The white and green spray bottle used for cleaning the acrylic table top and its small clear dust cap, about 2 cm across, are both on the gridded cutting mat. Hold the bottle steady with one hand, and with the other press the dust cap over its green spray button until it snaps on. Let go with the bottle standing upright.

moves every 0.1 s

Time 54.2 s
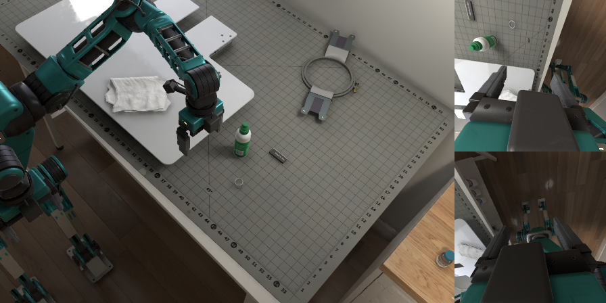C559 R413736346500600500429500430094e352694307 L496746408500600500429500430094e455699468

L500500500500500500476
R501501502500499500500 L502503500
R503503505500498499500 L505507500
R507507510500495498500 L511515499
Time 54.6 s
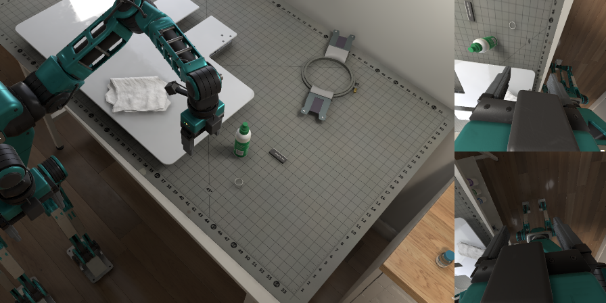C559 R414737348501600500431501428094e353694307 L498748408500600500429500430074e455700468

R510511516500491496500 L518524498
R513515522499489495500 L524532498500501500500
R515518527499487495500 L527536497
R517518529500486494500 L528538498
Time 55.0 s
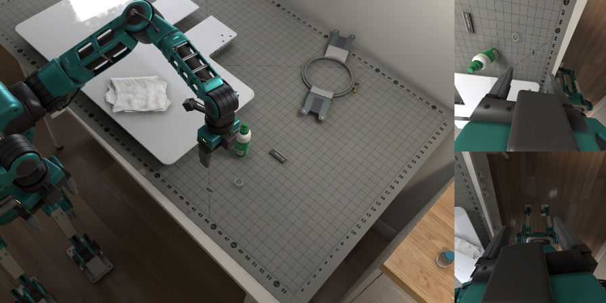C559 R420744358508600500445504417094e359696310 L508763406499600500428500430070e460703463

R517519529500486494500 L528539498500500499475
R516519529499486494500e516504513 L526540500500501499500
R516518529499486493500 L525540503
R515517527500487494500 L522539506
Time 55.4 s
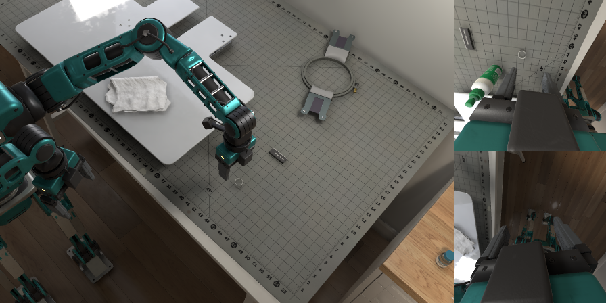C559 R428752371518598501465507407094e367699315 L520781407500600500428500431051e466710456

R513515523500488495500 L518536507
R510511517500491496500 L513527507
R506507511500495497500 L508517505
R503504506 L505508502
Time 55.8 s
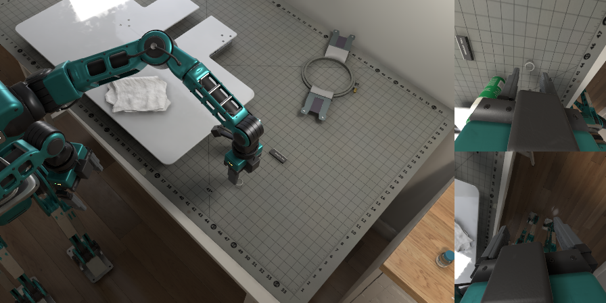C559 R432756377522597503476508403094e372702319 L525791409500600500428500431045e469716453

R501501502500499500500 L502503500
hold
hold
R500500500 L500501501500501500491
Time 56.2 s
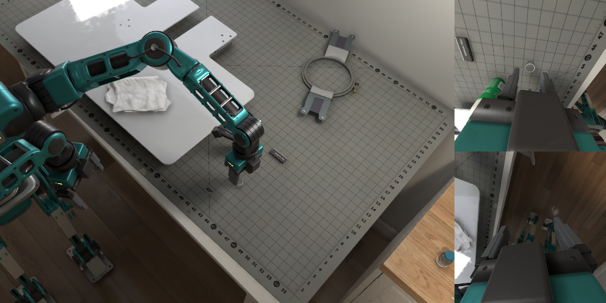C559 R432756378522597503477508403094e373702319 L525792409500600500428500431045e469716452

L499506501
L499512501
L499517501
L499519500
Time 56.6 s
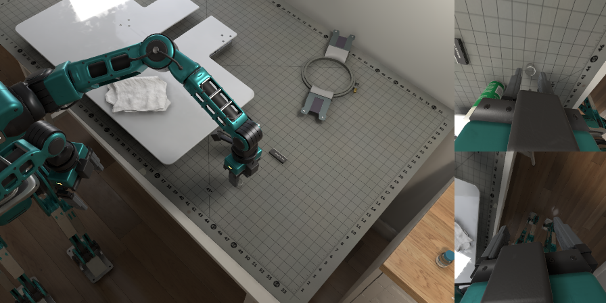C559 R432756378522597503477508403094e373702319 L525798409500600500427500432036e470718452

L499517500
L500514500
L500508500
hold
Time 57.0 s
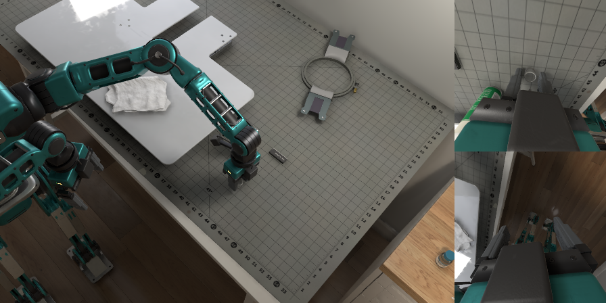C559 R432756378522597503477508403094e373702319 L525803409500600500427500432036e471720451

hold
L500499500500500500483
hold
hold
hold
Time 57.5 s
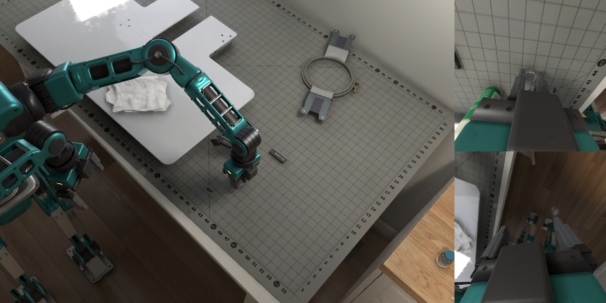C559 R432756378522597503477508403094e373702319 L525802409500600500427500432023e471720451

hold
hold
R500500500500500499460 L500499500500500500496
R502500500500498498460 L500495500
R504501501500496497460 L499488500
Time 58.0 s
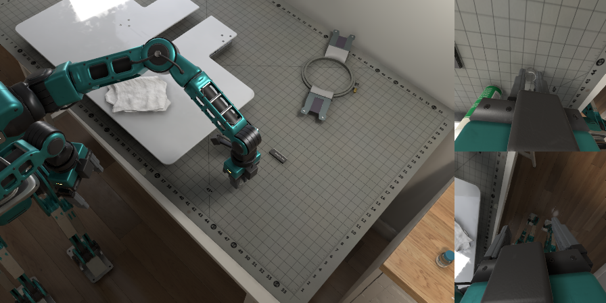C559 R433756378524597503479509403082e372702319 L525801409500600500427500432023e471720451

R507501502499494495460 L495477498498500501500
R510502503498491493468 L489470496496501503500
R512502504498488491500 L476472492493502506500
R514503504498487490500 L464478487489503509500
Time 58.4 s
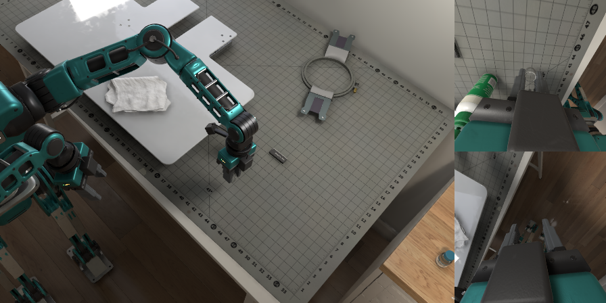C559 R437757379534594505495507400046e373703319 L517789407494599492426490434023e468716458

R514503505498487490500 L459480485487504510500
R514502505498486490500 L458480486487505510500
R514502504498486490500 L457481486487505510500
R513502504498487490500 L457481485487504511500
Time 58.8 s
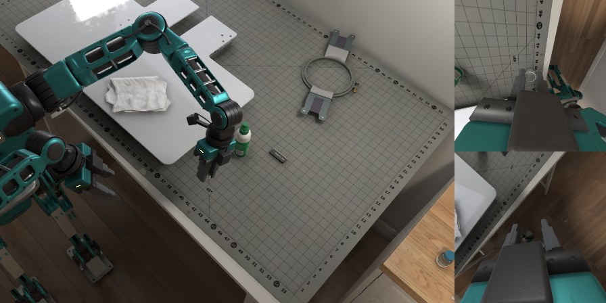C559 R444759381547588510517503401045e373706317 L498780401478594474425466443023e464719470

R513502505498487489500 L458480485487504511500
R514502506498487489500 L458480486487504510500
R514502506498486490500 L458480486487504510500
R513502505498486490500e500506496 L459479486486504510500
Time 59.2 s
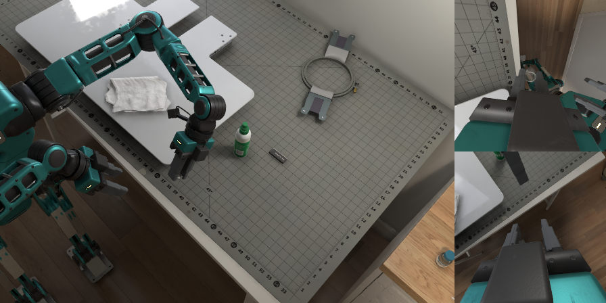C559 R450759383557580518537495407045e374709315 L479771395462583458429445456023e460726479

R513502504498487490500 L462481488487504510500
R512501505498487490500 L467484490490504509500
R512502505499488490500 L476488492493503506500
R511502504499489491500 L486492495495501504500
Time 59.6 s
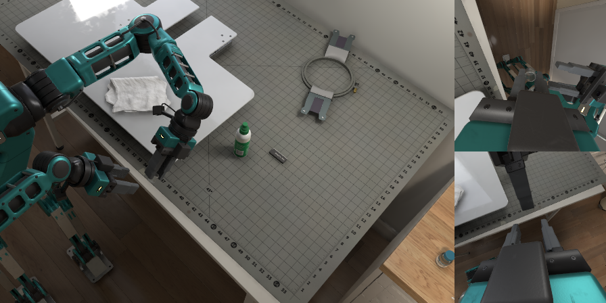C559 R455760385564572528553486416045e374713313 L467765391451572450434432468023e458732483

R507501503499492494500 L494496498
R504500502499496497500 L498499500
R502500501
R501500501500499499500
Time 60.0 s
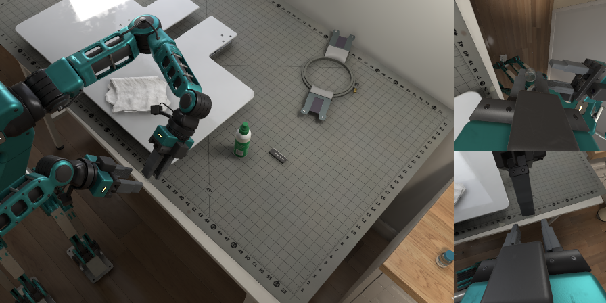C559 R457760386565569531557482420045e375715312 L465764391450570449435431469023e458733484

R500500500
hold
R500500500500501500492
R504504503
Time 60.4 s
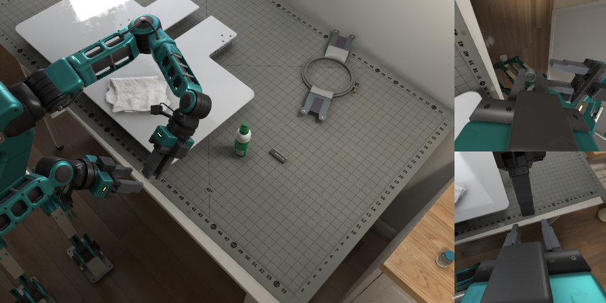C559 R457760386566569531557482420045e375715312 L466764391451570449435431468023e458733484

R509509505500500501500
R513514506501500501500
R514516508
R513514507
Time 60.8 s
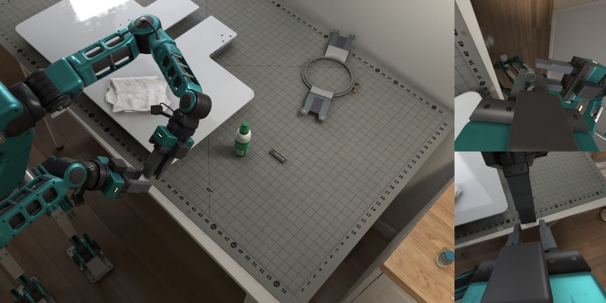C559 R463767389565569531557483420037e379719316 L466764391451570449435431468023e458733484

R510511505
R505506503
R502501501
hold
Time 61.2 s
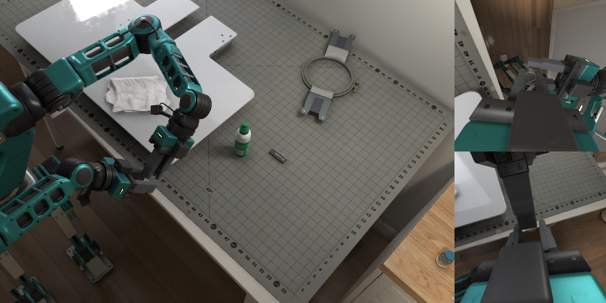C559 R465769390565569531557483420037e381721318 L466764391451570449435431468023e458733484

R500500500501500500463
hold
hold
hold
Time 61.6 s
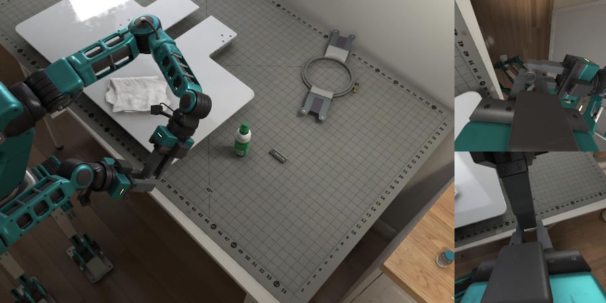C559 R465769390565569532557483419024e381721318 L465764391450570449435431469023e458733484

hold
hold
R499500501 L500500499500500500517
hold
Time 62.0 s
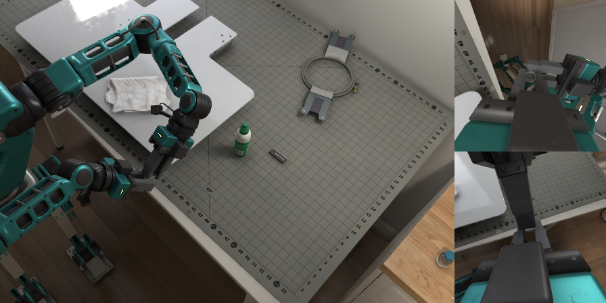C559 R465769390565569532556483419022e381721318 L465764391450570449435431469023e458733484

hold
hold
L501500501
L503496504
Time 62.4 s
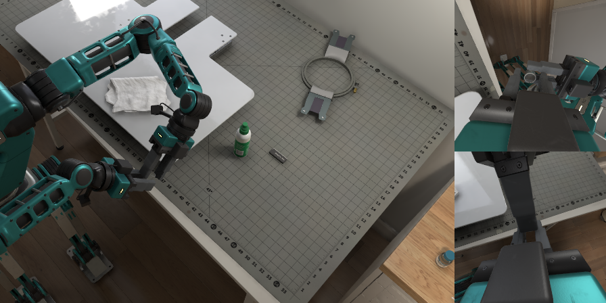C559 R465769390565569532557483419022e381721318 L466764392450570449435431468040e458733484

L507490508500500499540
L513486513500497498500
L517485516501493496500
R501499500501501501500 L518489516503489493500
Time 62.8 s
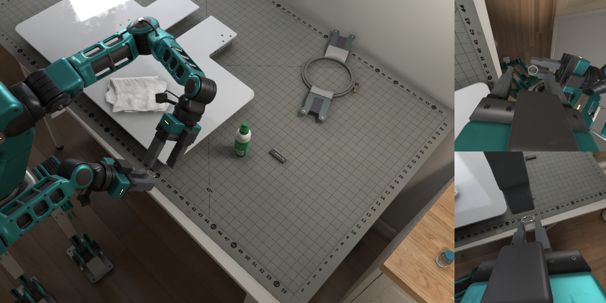C559 R465769390565569532557484419022e381721318 L472758397458573446434435463071e457737486

R501497500504502503500 L517495514504485492500
R502495500507503505500 L516498513503484491500
R503494500510504506500 L516498513503484491500
R504492500513505507500 L516498513504485491500
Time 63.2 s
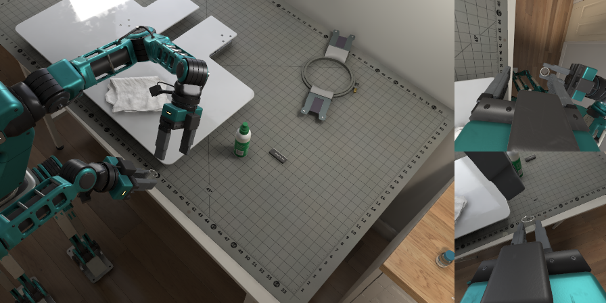C559 R466766390562569537553498415022e381723317 L480757403482580442437446444080e454747488

R504491500514505508500 L516499513504485491500
R504491500515505508500 L516501513504484491500
R504491500514506508500 L516502513504484491500
R504491500514506508500 L516504513505485491500
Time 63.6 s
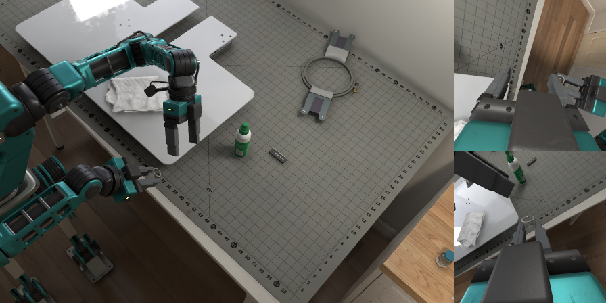C559 R468762390557567547544524413022e381728316 L487757409507584446446458427080e452754489

R504491500515505508500 L516505513505485491500
R504491500515505509500 L516507513505484491500
R504490500514506509500 L515509513505484492500
R504490501514506508500 L515510513505485492500e494504504
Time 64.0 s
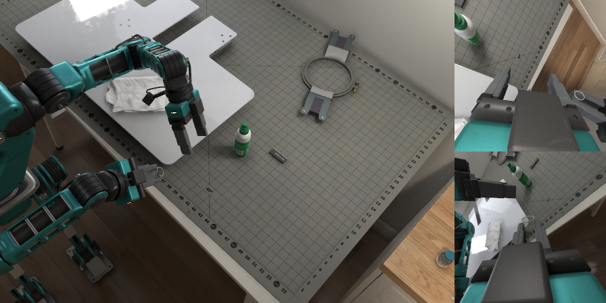C559 R469758390554563556534545417022e381732315 L493760414528585455459469414080e450758490

R505490500514505508500 L515511512506485491500
R505490499514505508500 L515513512506485491500
R505490500515506508500 L515513512506485492500
R505490500515506508500 L515513513506484492500
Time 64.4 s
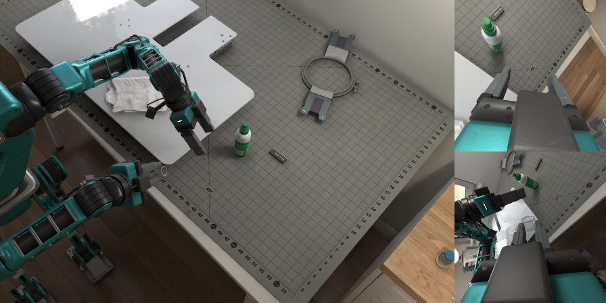C559 R472753390552554566518569430022e382736315 L501766420550583474480482404080e448759491

R504490500514505508500 L515512513506484491500
R504490499514505508500 L514513513505485492500
R505489500514506508500 L514513512505485492500
R506489499514506509500 L514513513506485491500
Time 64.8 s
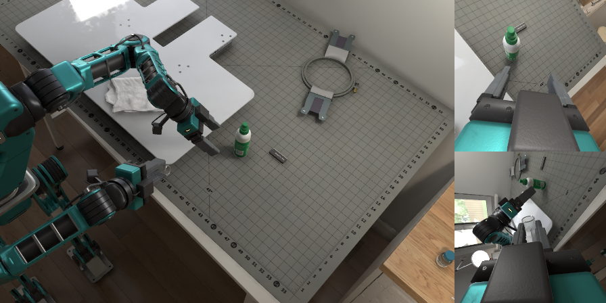C559 R474749390552545573504584446022e382740315 L508772425565576494502491400080e447758492

R505489499515505509500 L513512513506485491500
R505490499515505508500 L513511513506484492500
R505490500514506508500 L513511513506484492500
R505490500514506508500 L512511512505486492500
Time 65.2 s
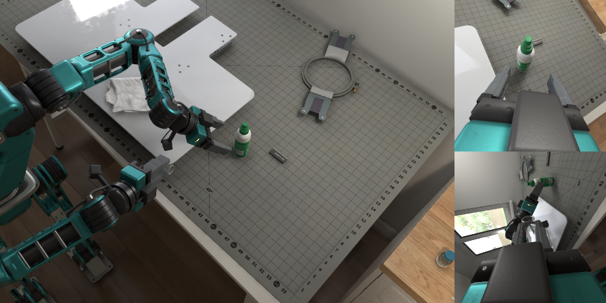C559 R476744389553534577488593466022e382743316 L514777431573566517525498403080e450752491

R505489499514505508500 L510510511505487493500
R505489498514505508500 L507507508504490495500
R505490499514506508500 L505504505502495497500
R505490499514505508500
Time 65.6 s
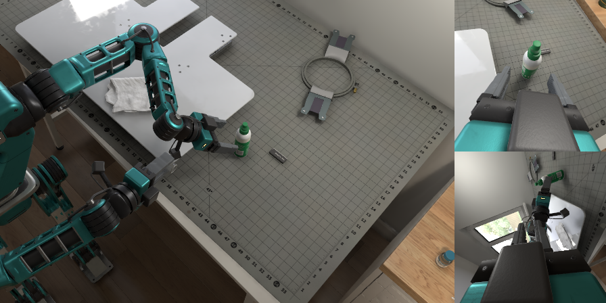C559 R478739389556523579475596489022e382745316 L517780434574560529536500407080e454745489

R505491499512504507500 L500501501500499500500
R503494499508503505500
R502496499505503502500
R501498500503501501500
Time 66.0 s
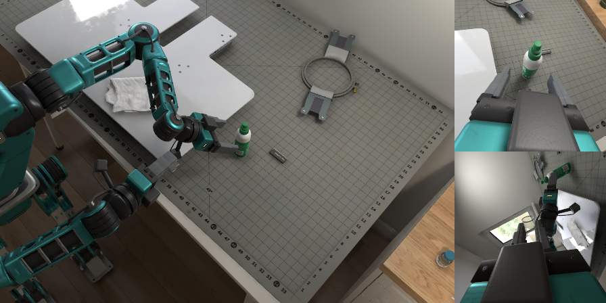C559 R480737388559517579469595502022e382746316 L517780434574560530537500407080e454745488

hold
R500500500500500500500
hold
L501500500500500500486
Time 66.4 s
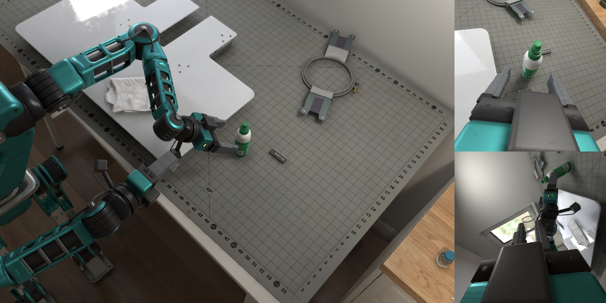C559 R480737388558517579469595502022e382747316 L517780434574560529537500407080e454745488

L503504500
L506510502
L512519504
L517525506
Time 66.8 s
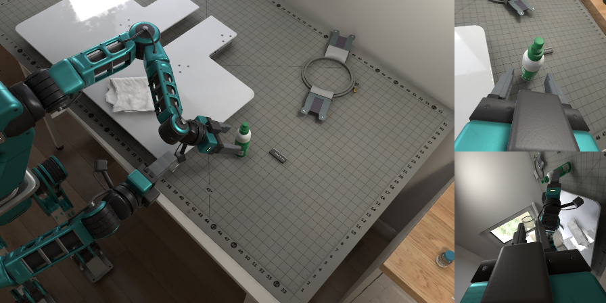C559 R480737388558517579469595502022e382747316 L521786435574560530537500407066e455744488

L518524506
L517521507
L518517507
L518516507
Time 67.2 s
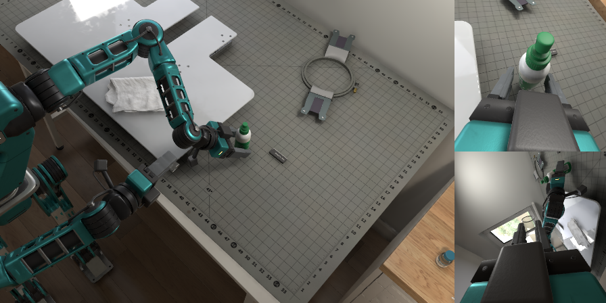C559 R480737388558517579469595502022e382747316 L529795438574560530537500407066e458739485

L514513506
L510508504
L505504502
hold
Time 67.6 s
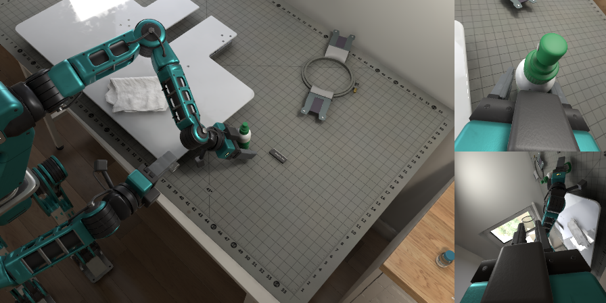C559 R480737388558517579469595502022e382747316 L533798440574560530537500407066e459735482

hold
L500499500500500500460
L500500500500500500460
L500500500500500500460
L500500500500500500460
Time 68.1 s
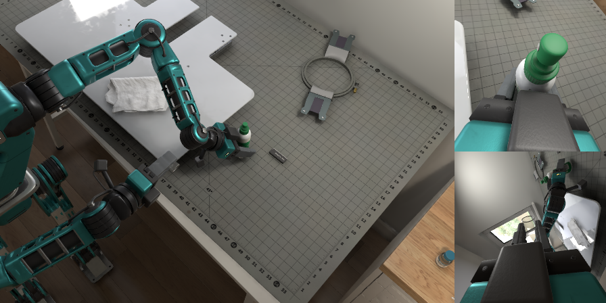C559 R480737388558517579469595502022e382747316 L533798440574560530537500407048e459736482

L500500500500500500460
L500500500500500500490
L500499500500500500490
R500500499501501502500 L500494500500500500490
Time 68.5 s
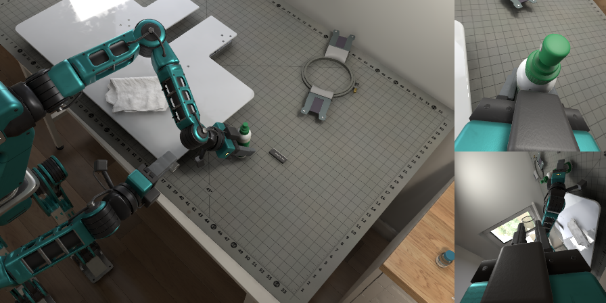C559 R480737388558517579469595502022e382747316 L533798440574560530537500407046e459736483

R501499498503501503500 L499488498500501500500
R501498496507502506500 L495482490500504500500
R502498495510503509500e498500497 L490478481500507500500
R503497493511503510500e498499497 L484481470500510499500
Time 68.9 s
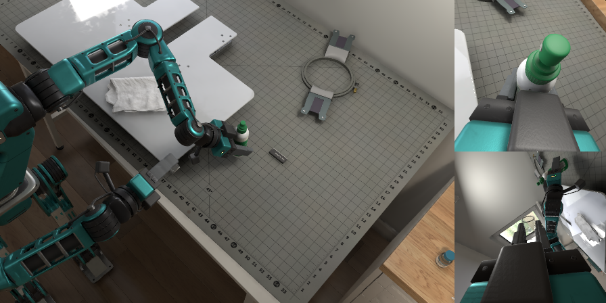C559 R480736386560514579459590515022e382747316 L530790434576560523529500404046e457739485

R503497492512504511500 L479488460500513499500
R503497491513504511500 L476491456500515500500
R503496492513504512500 L475492455500516501500e508483488
R503496493513504512500 L476492455500516500500e509483486
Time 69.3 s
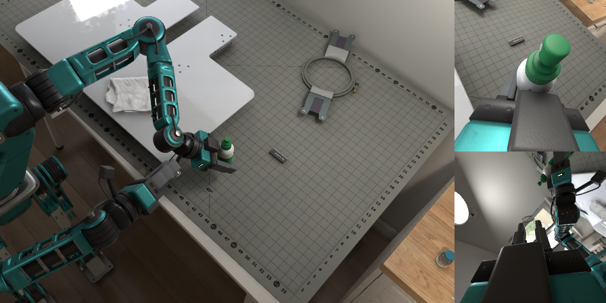C559 R482734383562509578446577534022e381747314 L518786415580560506507500400046e460733482

R503497492513504511500 L476492454500517500500
R503498492512504511500 L477492455500517501500
R503497492512504512500 L478492457500517500500
R503497492513504512500 L479493459499517500500
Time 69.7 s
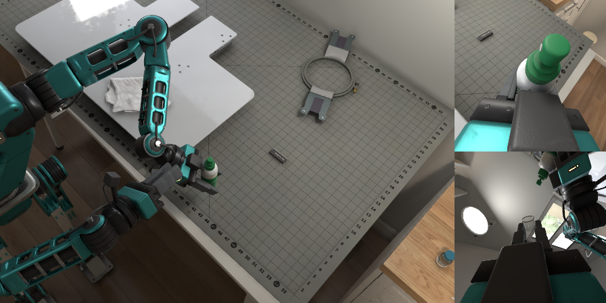C559 R483733379566505575437558552022e380747313 L508782395579560485481501402046e463724473

R503497492513504511500 L481493460499517500500
R503497492512504511500 L482493462500517501500
R503496492512504512500 L482493463500517500500
R503497492513504512500 L483493466500515500500
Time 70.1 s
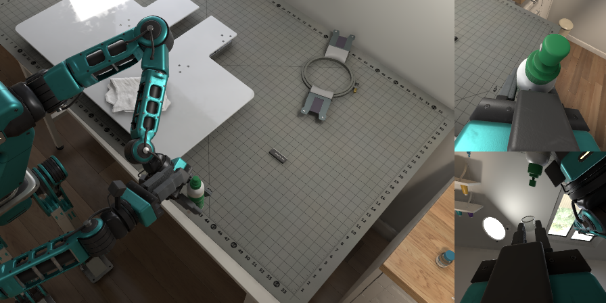C559 R484732376570502572432534565022e378746311 L499779379572560466457500410046e465718466

R503498492513504511500 L486495471500513500500
R503497492513504511500 L490497479500510500500
R503498493512504511500 L494498488500506500500
R505501496510503510500 L497498494500503500500
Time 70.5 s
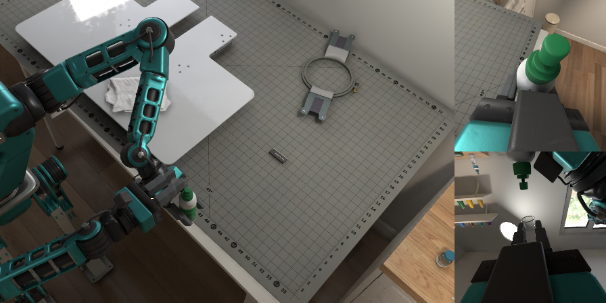C559 R486731372574500567433509574022e377744309 L495778371567560457446501416046e466715461

R507506499508502508500
R510513505505502505500
R511517509502501502500
R510516509501500500500
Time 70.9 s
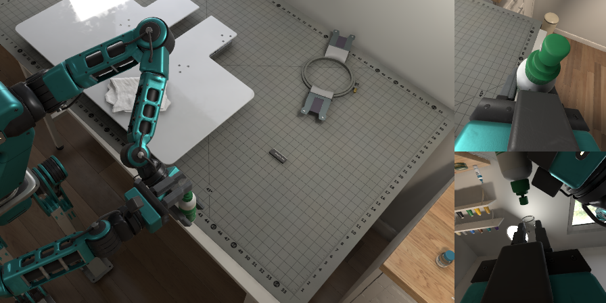C559 R489736374575500566434500575022e380746313 L495778371567560457445501416046e466715461

R508512506
R504506503
hold
R500500500
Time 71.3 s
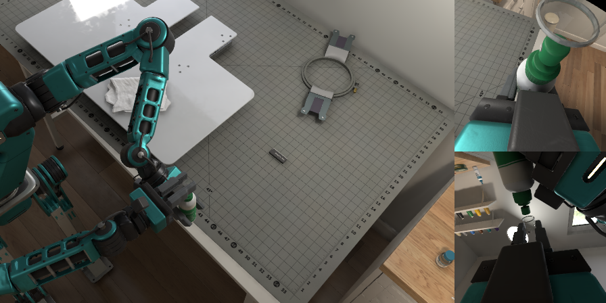C559 R492739376575500566434500575022e381749315 L495778371567560457445501416046e466715461

hold
hold
R499501499500500501500
R499502499
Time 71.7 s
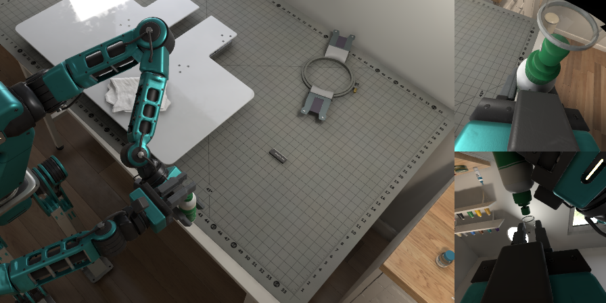C559 R491739375575500566434499575022e381749315 L495778371567560457445501416046e466715461

R499505499
R499508500
R500509500
R500509500
